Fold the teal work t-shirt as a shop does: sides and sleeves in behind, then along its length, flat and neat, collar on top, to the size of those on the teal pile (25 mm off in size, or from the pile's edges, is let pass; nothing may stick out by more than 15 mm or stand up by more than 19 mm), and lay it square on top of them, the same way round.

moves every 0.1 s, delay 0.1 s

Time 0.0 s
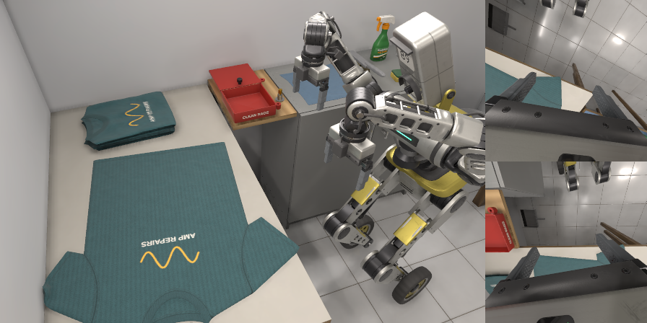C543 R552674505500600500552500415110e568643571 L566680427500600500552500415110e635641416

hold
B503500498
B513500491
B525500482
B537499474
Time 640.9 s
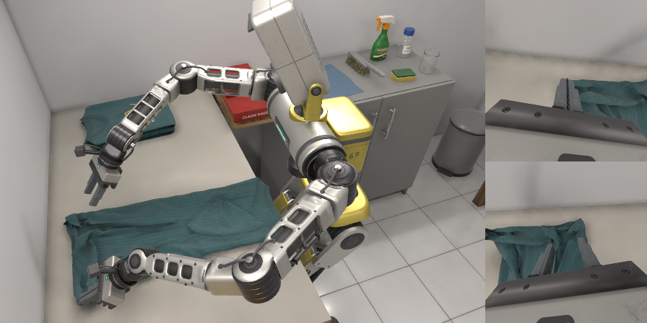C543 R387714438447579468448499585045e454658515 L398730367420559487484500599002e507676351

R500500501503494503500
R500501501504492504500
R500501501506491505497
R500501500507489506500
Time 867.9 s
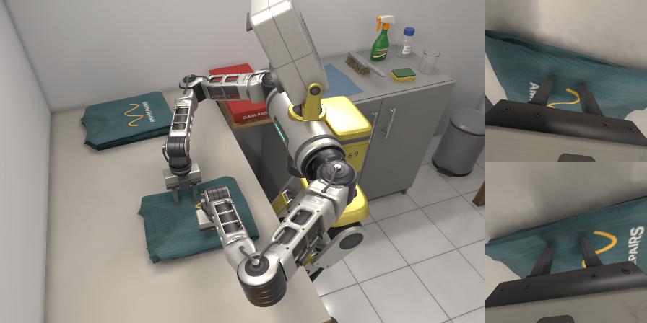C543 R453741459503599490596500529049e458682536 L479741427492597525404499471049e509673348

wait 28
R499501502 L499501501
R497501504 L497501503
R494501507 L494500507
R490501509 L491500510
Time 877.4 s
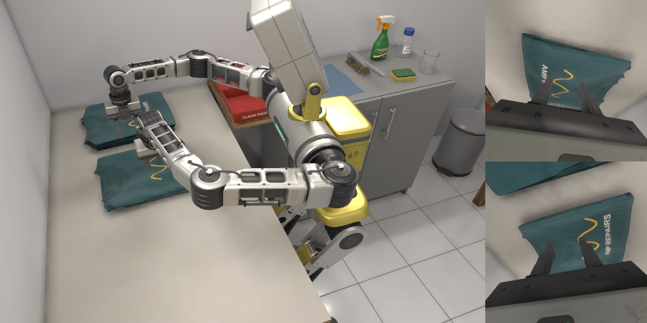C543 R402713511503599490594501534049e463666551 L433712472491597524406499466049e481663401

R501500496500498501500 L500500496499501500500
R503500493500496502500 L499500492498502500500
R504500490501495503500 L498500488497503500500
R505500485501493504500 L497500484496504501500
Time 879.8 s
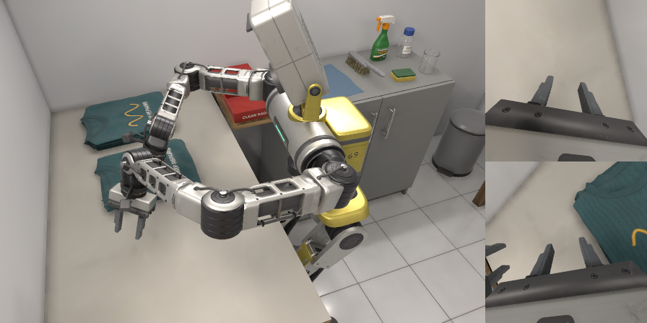C543 R423714443457586474490524596049e455667530 L422712401475591467406486532049e490654372

R510501470501485508497 L496500468491508502500
R510501469501485508497 L496500468491508502500
R510501469501484509497 L495500468491508502500
R510500470501484509500 L495500468491507502500
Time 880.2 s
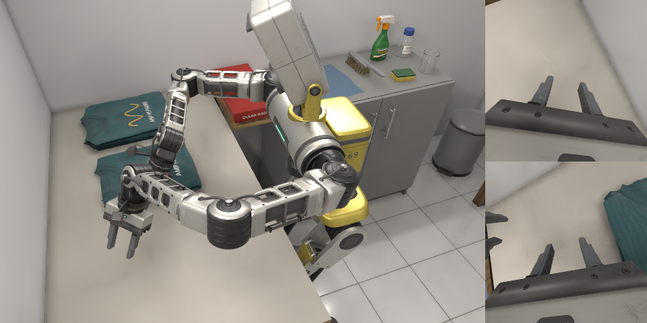C543 R427715430454581465464519591049e453668521 L420712387468585459412488545049e494654366

R510500469501484508500 L496500468491507502497e509496488
R510501469501484508500 L496500468491508501500
R510501470501485509500 L495500468492508501500
R510500471501485508500 L496500470492507502500
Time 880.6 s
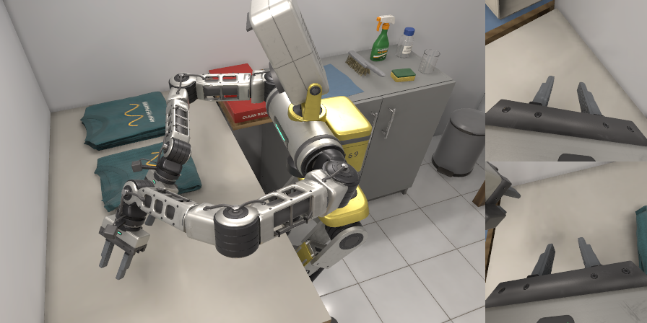C543 R432715416453576455442511580046e453668513 L418712373461578452418493557046e498653360

R509500473501486507500 L496500472492507502500
R507500477501488507500 L497500476493506501500
R506500480501490506500 L497500479494505501500
R505500484500492504500 L497499483495504501500
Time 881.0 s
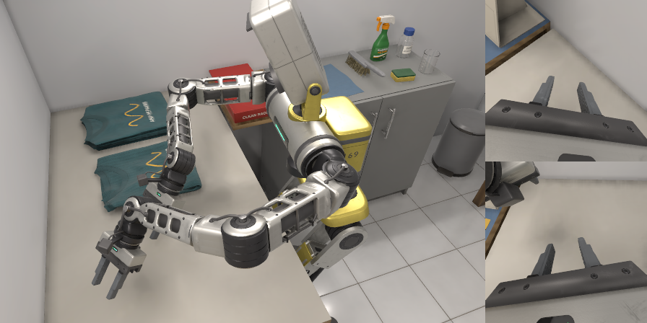C543 R435715405455572448427503568046e453668506 L416712362454572448424498565046e502654356

R505500487500494503500 L498500487496503501500
R503501492500496502500 L499500492498502501500
R502500495500497502500 L500500495499501500500
hold
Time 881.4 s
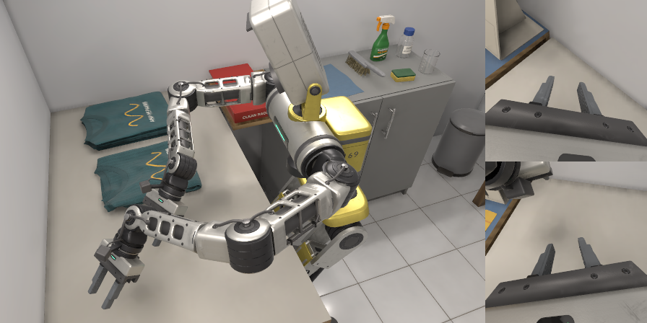C543 R436715401456571445422500562046e454668503 L416712357452570447426500567046e503654354

hold
hold
B497500504
B488500514
B475499529
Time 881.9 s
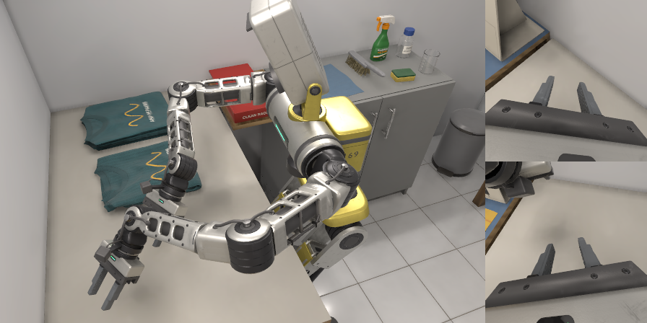C543 R438715400456570444421500561046e455668502 L417713356452570446425500566046e507654354

R502499499 L502499499 B463499544
R502499499 L502499499 B454498555
L502500498 B447497563
R501499500 B443496568
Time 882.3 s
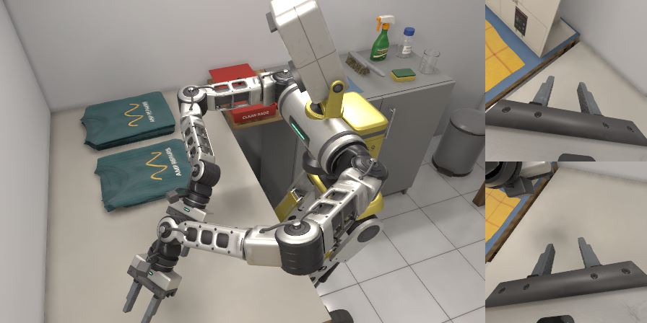C543 R464715389465571438413500550046e468668491 L451713343461570440416500555046e544654354

B442496569
B445497567
B451497560
B459498550
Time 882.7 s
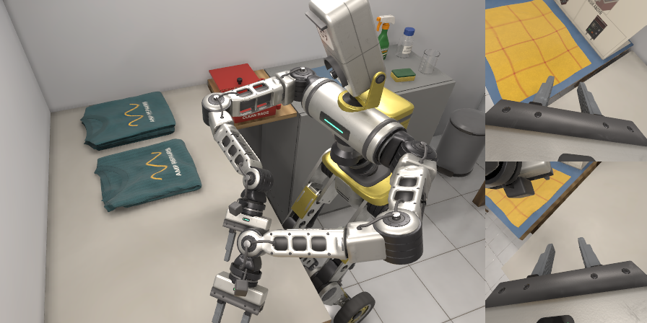C543 R506715381478570432405500531046e487668482 L502712333474569433407500537046e590654363

L498500501 B469498538
R498501500 L498500501500500500500 B481499523
hold
R497501500 L497501500 B501500496
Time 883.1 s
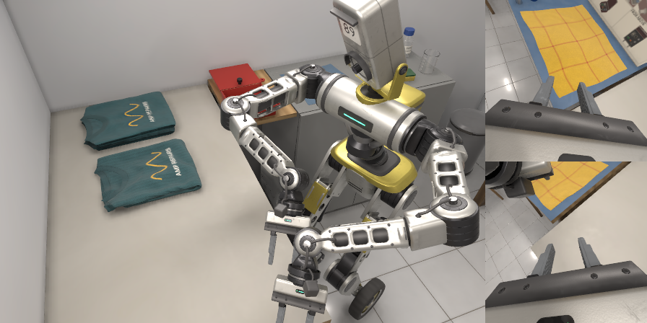C543 R525715381485570431402499521046e495668480 L526712332480569431404500527046e606654369

R498501500 B503500487
R500500501 B503500479
B503500471
B504500463
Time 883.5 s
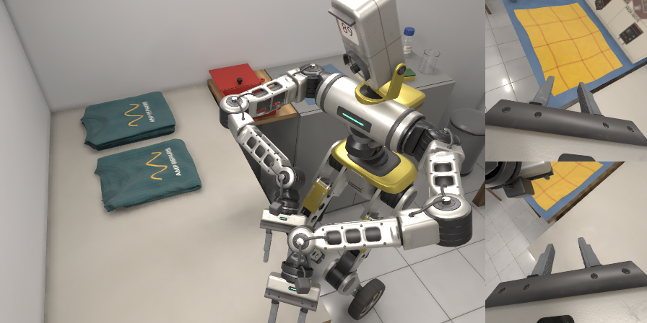C543 R519715384482570431403500525046e493668486 L517712335477569432405500532046e597654368

R499500501 L499500500 B506500455
B507500449
L499501501500501500500 B507500443
B508500437
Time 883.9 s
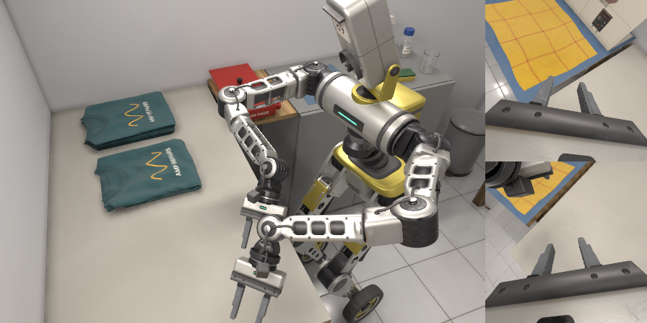C543 R502715396472570435408500539046e492668501 L494712347467569436411500545046e576654368

R500500500 B509499432
L499500500 B509499428
B510499425
B510499422
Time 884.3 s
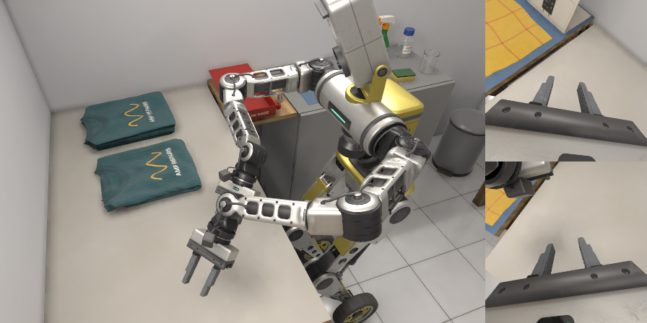C543 R481715417459570442418500558046e494668522 L463712372454569445423500564046e547654375

B511499420
R500500501 L500500501 B511500419
B511500419
B510499420
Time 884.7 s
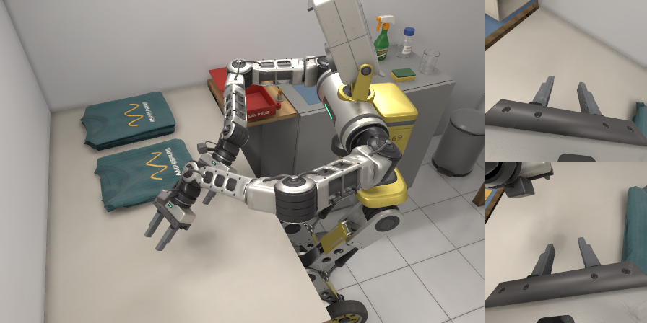C543 R463715446446570454435500576046e502668546 L434713407442569458441500581046e516654389

B510499422
B510499425
B510499428
B509499432
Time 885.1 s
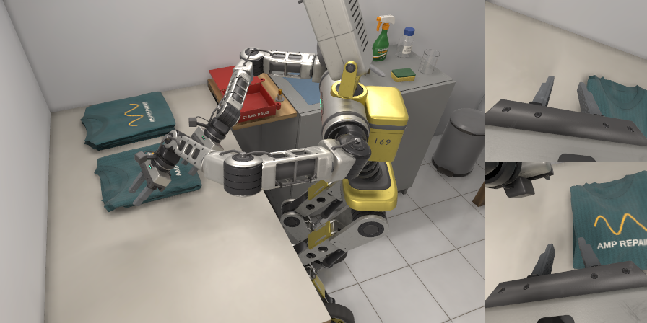C543 R454715478437570468455500589046e514668565 L416713447434569472462500592046e492654409

B508500437
R500500499 L500499499 B507500443
B507500449
B506500455
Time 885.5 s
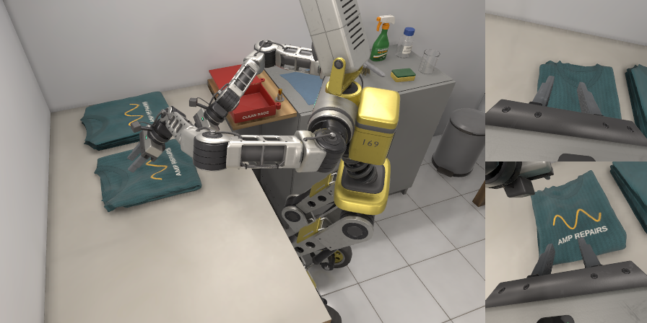C543 R451715504432570481473500596046e526668577 L408712480430569485480500598046e477654428

B505500462
L501500499 B504499471
R500499499 B503500479
L500500499 B502500487
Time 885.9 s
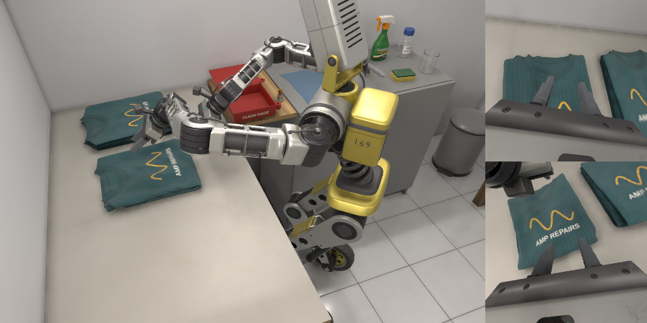C543 R452715519430570488483500599046e534668583 L407712500428569493491500600046e470654439

R499500498 L499500498
B509500499
R500500500 B521500500
B528500500
